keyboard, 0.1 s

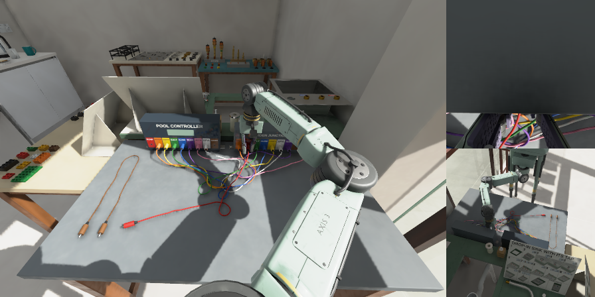R 108 466 576, 0 100 2, 100 0 -1, 20. Base. Camera 516, 0 63 77, 100 0 0

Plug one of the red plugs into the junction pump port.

> z7
